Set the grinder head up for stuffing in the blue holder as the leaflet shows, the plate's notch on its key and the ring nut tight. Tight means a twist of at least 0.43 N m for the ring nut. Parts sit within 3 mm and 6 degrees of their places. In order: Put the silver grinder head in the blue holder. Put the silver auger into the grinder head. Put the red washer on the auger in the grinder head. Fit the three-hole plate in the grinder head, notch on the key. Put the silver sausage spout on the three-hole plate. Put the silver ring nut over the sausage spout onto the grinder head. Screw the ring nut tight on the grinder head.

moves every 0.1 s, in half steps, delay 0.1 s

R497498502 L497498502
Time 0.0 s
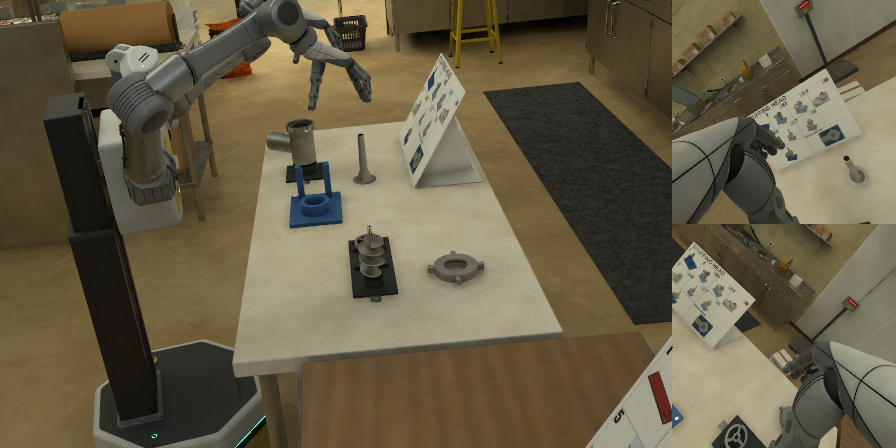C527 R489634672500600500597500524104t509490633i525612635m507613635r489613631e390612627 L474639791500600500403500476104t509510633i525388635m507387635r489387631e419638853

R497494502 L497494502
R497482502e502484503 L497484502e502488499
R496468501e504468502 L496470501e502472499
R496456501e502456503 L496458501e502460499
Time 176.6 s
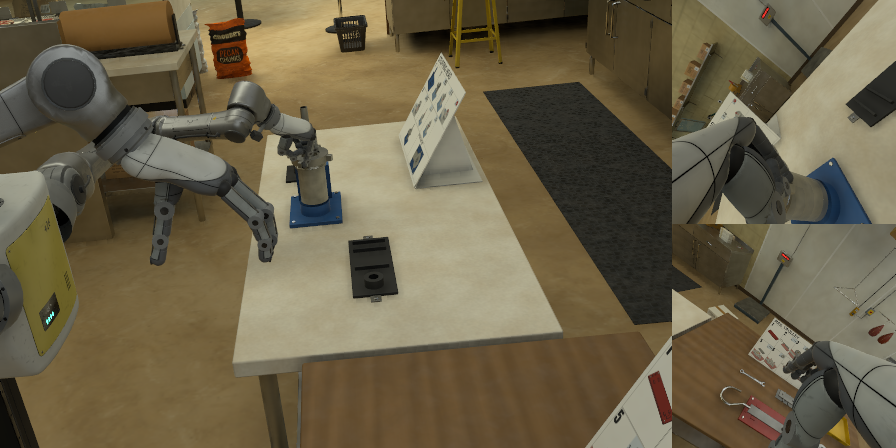C527 R456600444500600500600500501104t509490633i525612635m507613635r489613631e350580423 L460684706503596528402508483000t522452587i518445635m506453580r489457572e349658704

L452500557476502480500i501504499
L467498563471502487500i501504499
L479500567467502492500i500503499
L495500568468502501500
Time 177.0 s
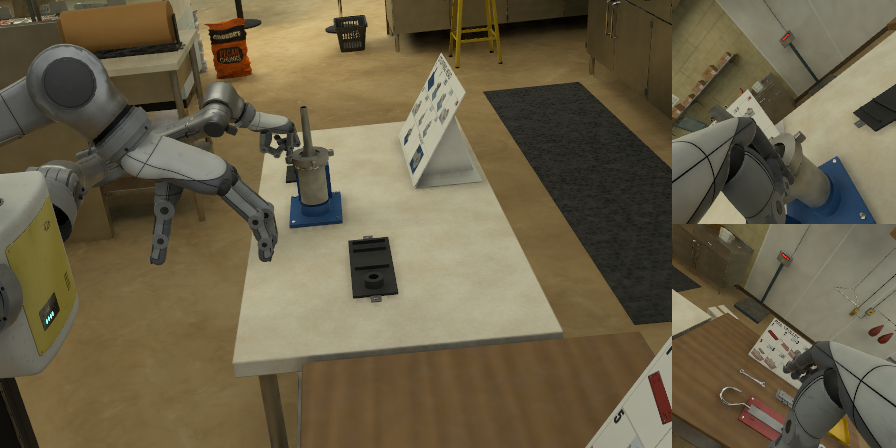C527 R456600444500600500600500501104t509490633i525612635m507613635r489613631e350580423 L451684716518598510404520483000t522452587i519449634m506453580r489457572e336671702

L509500567470502507500
L526498560472502513500i500499500
L538498552474502519500i499498501
L547496540481502521500i499498501
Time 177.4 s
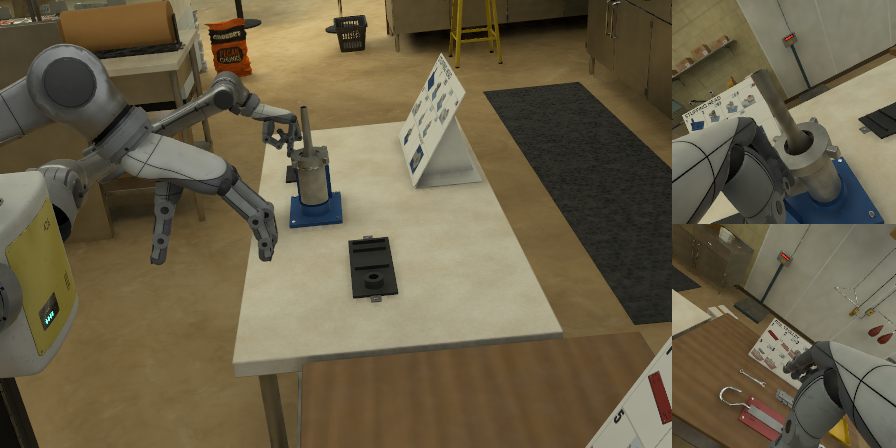C527 R456600444500600500600500501104t509490633i525612635m507613635r489613631e350580423 L453685729514598486403512481000t522453587i519452633m506453580r489457572e343666703

L550496531488502524500i499498501
L553496518494502526500i499497501
L561496505500502530500i499497501
L563496489508502531500i499495502
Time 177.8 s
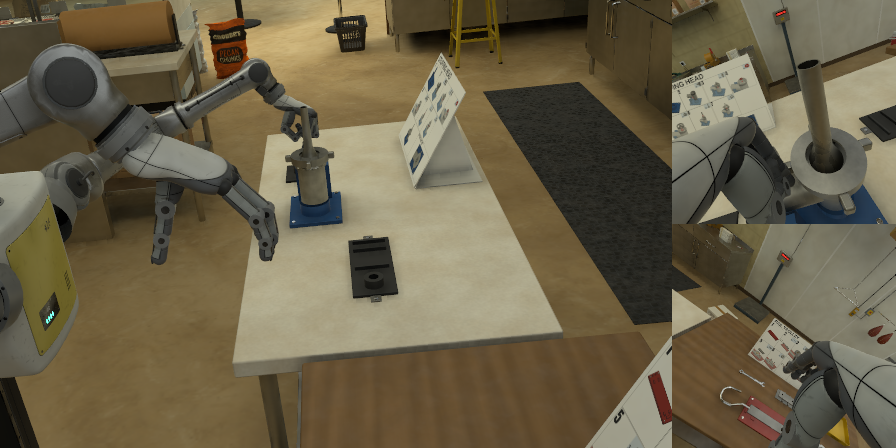C527 R456600444500600500600500501104t509490633i525612635m507613635r489613631e350580423 L463685736496596474402492483000t522453587i519451633m506453580r489457572e368656701

L563496471515504531500
L557496459522504526500i499496501
L547496449526504523500
L534496441530506518500
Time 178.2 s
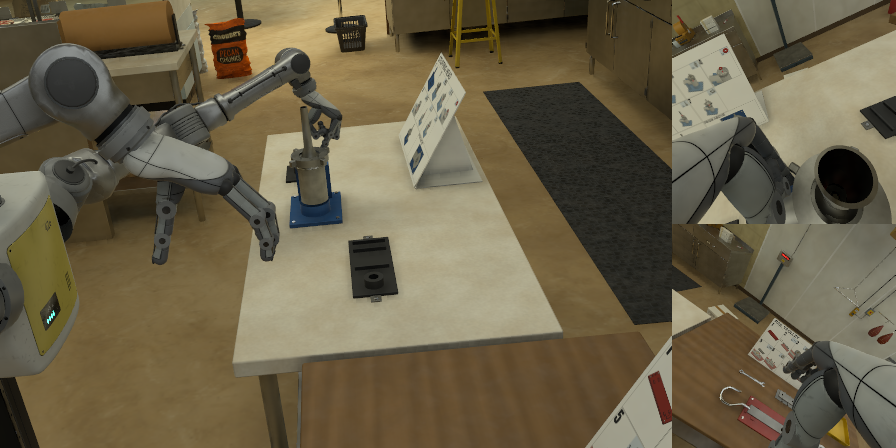C527 R457600444500600500600500501104t509490633i525612635m507613635r489613631e350580423 L475685733475595481405472484000t522453587i519449634m506453580r489457572e394650691

L521498433533506511500i499496501
L507500431534506503500i499495501
L489500431534506495500
L475500434529506489500i499495502
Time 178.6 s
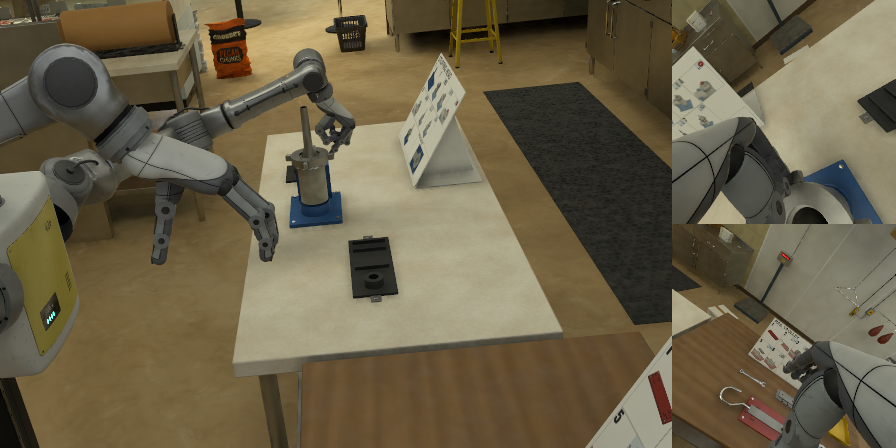C527 R456600444500600500600500501104t509490633i525612635m507613635r489613631e350580423 L480684721466594504408467481000t522453587i519449634m506453580r489457572e393654691

L462498441525506484500
L450498452521504478500i499497501
L440500465514504472500i499498500
L433500479506504471500
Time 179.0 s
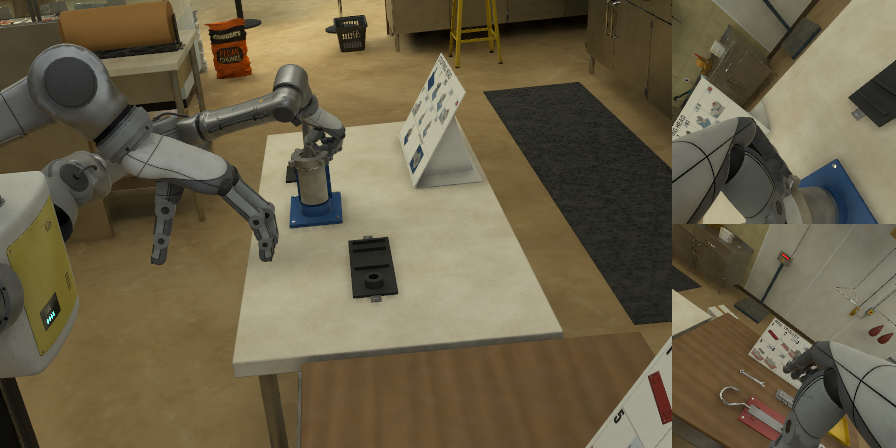C527 R456600444500600500600500501104t509490633i525612635m507613635r489613631e350580423 L474684709478594525404483479000t522453587i518442636m506453580r489457572e376657699

L433500492500506470500i500502499
L432500505495506469500i500503499e389530514
L435498523486504471500e402570502
L441500541481502474500i500501500
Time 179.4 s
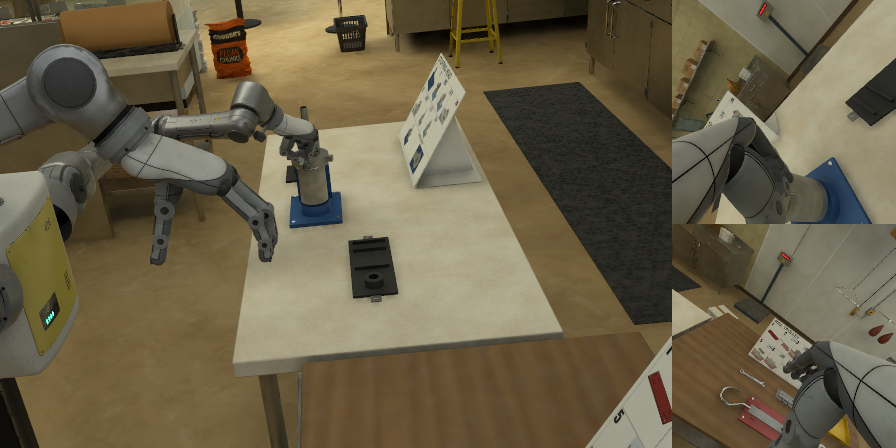C527 R456600444500600500600500501104t509490633i525612635m507613635r489613631e350580423 L461684706501596529402506483000t522453587i518446635m506453580r489457572e351657704

L450500554478502479500
L463500561471502484500i500501500
L475500568469502491500
L491500569469502498500
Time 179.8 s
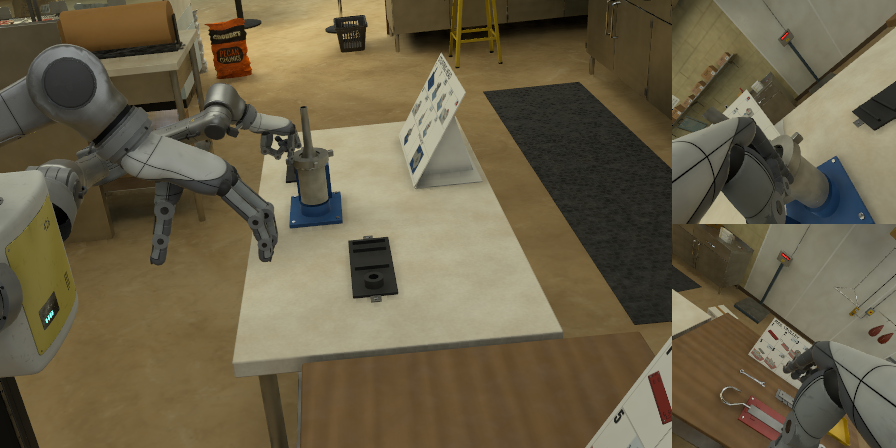C527 R456600444500600500600500501104t509490633i525612635m507613635r489613631e350579423 L452685715518598512403520483000t522453587i518448635m506453580r489457572e336671702

L507500567469502505500
L512498553475502506500
L507496527488500504500i499498501
L499496506i499497501
